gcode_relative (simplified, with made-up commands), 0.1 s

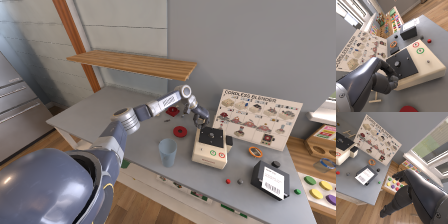R 400 -377 342, 0 0 -100, 100 0 0, 96, tips 15 -12 123, 21 106 124, 4 106 125, -13 107 122, -28 104 102. L 629 110 149, 0 -2 -100, -34 94 -2, 12, tips 15 -33 124, 23 -59 126, 6 -60 125, -10 -42 56, -22 -42 51. Base. Head 28 39. Camera 109 40 657, 68 37 -64, 48 -88 0

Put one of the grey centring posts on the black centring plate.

T2 G91 G1 X15.3 Y-16.7 Z2.2 A0.4 B0.1 C2.6 S0.0
